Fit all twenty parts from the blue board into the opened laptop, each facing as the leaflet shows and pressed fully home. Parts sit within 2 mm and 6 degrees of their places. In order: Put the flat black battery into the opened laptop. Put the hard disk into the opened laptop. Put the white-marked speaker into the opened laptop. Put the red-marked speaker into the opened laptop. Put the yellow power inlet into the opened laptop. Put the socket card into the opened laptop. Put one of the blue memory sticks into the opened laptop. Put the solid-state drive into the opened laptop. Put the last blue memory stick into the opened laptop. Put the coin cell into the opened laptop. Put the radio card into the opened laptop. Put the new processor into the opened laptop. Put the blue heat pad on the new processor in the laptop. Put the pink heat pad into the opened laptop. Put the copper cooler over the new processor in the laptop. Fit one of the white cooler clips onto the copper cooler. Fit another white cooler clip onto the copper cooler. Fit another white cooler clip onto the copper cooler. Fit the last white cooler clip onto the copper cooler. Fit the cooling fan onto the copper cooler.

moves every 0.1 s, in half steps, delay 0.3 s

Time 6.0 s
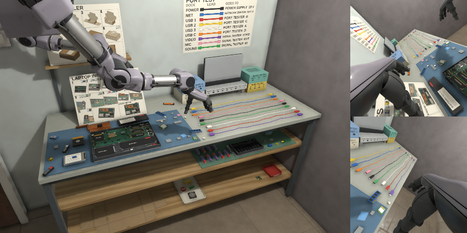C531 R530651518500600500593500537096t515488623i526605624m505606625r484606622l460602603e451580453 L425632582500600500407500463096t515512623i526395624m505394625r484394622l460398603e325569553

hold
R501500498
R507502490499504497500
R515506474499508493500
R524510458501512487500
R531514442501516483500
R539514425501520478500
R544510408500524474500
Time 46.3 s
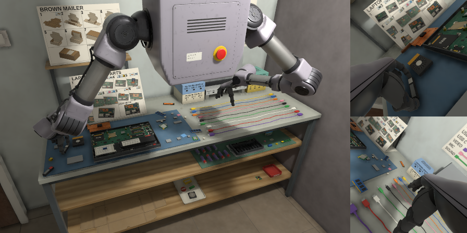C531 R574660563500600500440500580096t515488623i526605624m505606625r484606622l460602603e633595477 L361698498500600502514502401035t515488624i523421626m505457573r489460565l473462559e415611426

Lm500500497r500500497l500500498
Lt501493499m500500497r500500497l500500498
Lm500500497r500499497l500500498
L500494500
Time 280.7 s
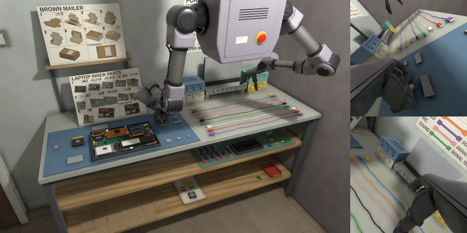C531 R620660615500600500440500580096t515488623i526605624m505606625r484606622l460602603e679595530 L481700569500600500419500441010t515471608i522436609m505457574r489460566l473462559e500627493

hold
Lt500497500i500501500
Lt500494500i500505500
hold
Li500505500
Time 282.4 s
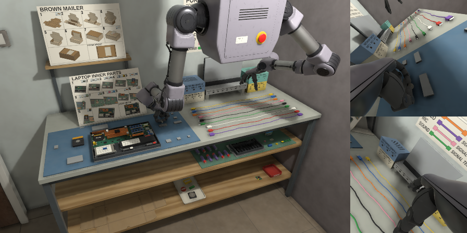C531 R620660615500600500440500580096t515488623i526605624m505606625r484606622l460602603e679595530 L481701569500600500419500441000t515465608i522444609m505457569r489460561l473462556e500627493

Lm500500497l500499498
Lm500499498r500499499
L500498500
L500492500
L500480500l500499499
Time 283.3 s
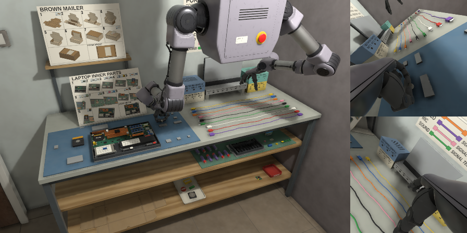C531 R620660615500600500440500580096t515488623i526605624m505606625r484606622l460602603e679595530 L481698569500600500419500441001t515465608i522444609m505456565r488458558l473461552e500627491

L500472500
L500486500
hold
hold
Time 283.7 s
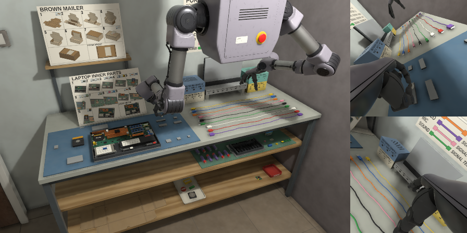C531 R620660615500600500440500580096t515488623i526605624m505606625r484606622l460602603e679595530 L481689569499600500419499441001t515465608i522444609m505456565r488458558l472461552e500626489

L488500493
L470500478
L445500461500502500500
L427500447
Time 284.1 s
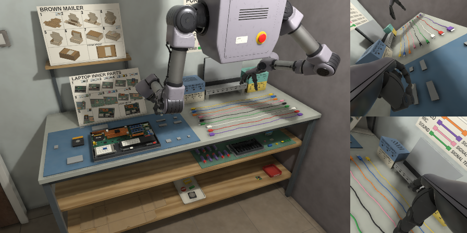C531 R620660615500600500440500580096t515488623i526605624m505606625r484606622l460602603e679595530 L481688569500600500419500441001t515465608i522444609m505456565r488458558l472461552e499626488

L417500440
L414500437
L414500437
L411500434
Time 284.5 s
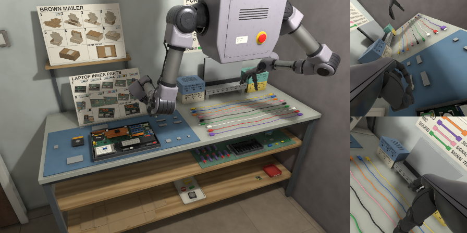C531 R620660615500600500440500580096t515488623i526605624m505606625r484606622l460602603e679595530 L469688559499600500419499442001t515465608i522444609m505456565r488458558l472461552e484622478

L410500435498500499500
L410500435
L413500439500502500500
L412500436
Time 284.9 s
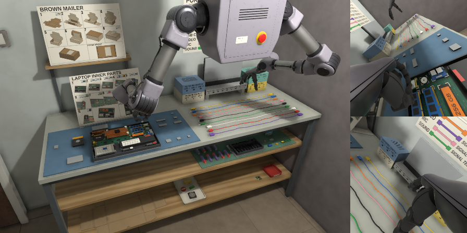C531 R620660615500600500440500580096t515488623i526605624m505606625r484606622l460602603e679595530 L450688546500600500419499442001t515465608i522444609m505456565r488458558l472461552e466611469

L414500437
L414502437
L419504441
L432506451
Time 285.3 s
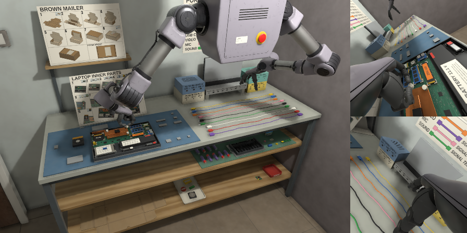C531 R620660615500600500440500580096t515488623i526605624m505606625r484606622l460602603e679595530 L431688532500600499418500442001t515465608i522444609m505456565r488458558l472461552e455602467

L453508467
L475508483
L492506492
L499502497
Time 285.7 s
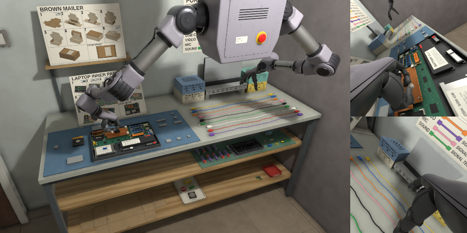C531 R620660615500600500440500580096t515488623i526605624m505606625r484606622l460602603e679595530 L415689520500600500418500442001t515465608i522444609m505456565r488458558l472461552e449599472

hold
hold
hold
hold
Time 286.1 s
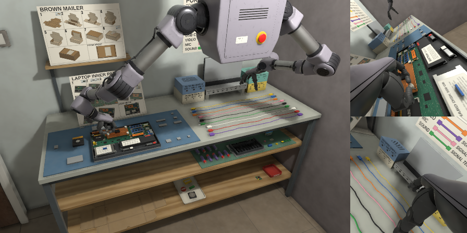C531 R620660615500600500440500580096t515488623i526605624m505606625r484606622l460602603e679595530 L413690519500600499418500442001t515465608i522444609m505456565r488458558l472461552e449599473

hold
L500504500498500499500
L499510502497502497500
L501514503497502497500t500497499l500500501
L502514505496500498500m500500501
L500512500496500498500r500500501
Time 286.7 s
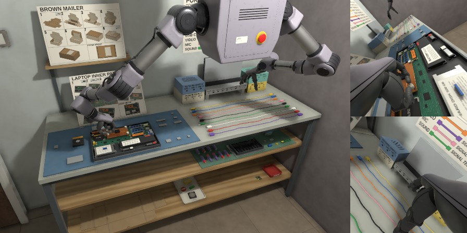C531 R620660615500600500440500580096t515488623i526605624m505606625r484606622l460602603e679595530 L413690519500600498418499443001t515465608i522444609m505456565r488458558l472461552e449600476

L500510500
L499510502
L500510500
L500506500
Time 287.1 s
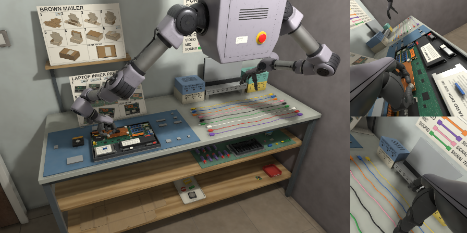C531 R620660615500600500440500580096t515488623i526605624m505606625r484606622l460602603e679595530 L413693519502600496418500443001t515466608i522444609m505456565r488458558l472461552e450602480

L500506500
hold
hold
L502502501
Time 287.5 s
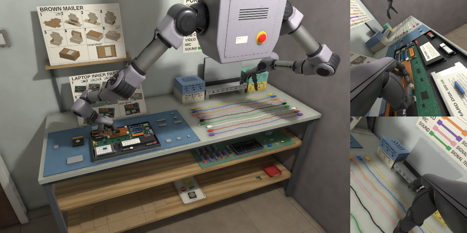C531 R620660615500600500440500580096t515488623i526605624m505606625r484606622l460602603e679595530 L413694519502600496418500443001t515465608i522444609m505456565r488458558l472461553e450602482

L502498501
L500496500
L499494502
L499492502
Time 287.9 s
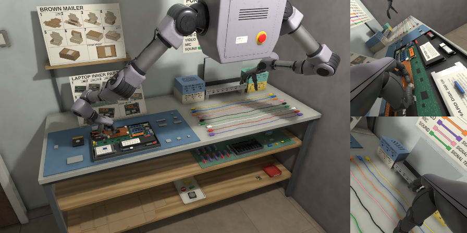C531 R620660615500600500440500580096t515488623i526605624m505606625r484606622l460602603e679595530 L413694519502600496418500443001t515466608i522444609m505456565r488458558l472461553e450602481

L500492500
L500494500t501497499i500501500m500500501l500500501
Li500501500
L500500500t500501501i500498502m500501509r500502508l501502507
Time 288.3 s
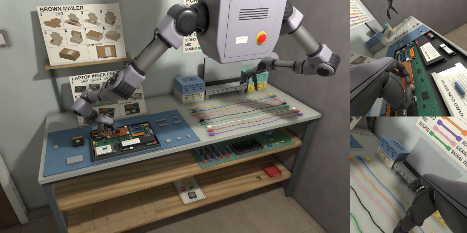C531 R620660615500600500440500580096t515488623i526605624m505606625r484606622l460602603e679595530 L413693520502600496418500443000t515464608i521447608m505456565r488458558l472461553e450602480

Lt500500501m500501508r500502507
Lm500500506r500501506l500501505
hold
hold
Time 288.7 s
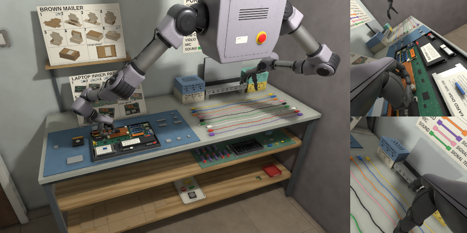C531 R620660615500600500440500580096t515488623i526605624m505606625r484606622l460602603e679595530 L413693519502600496418500443000t516462608i521447609m505457571r489460562l473462557e450602480

L500490500
L500480500
L498476499
L498478499
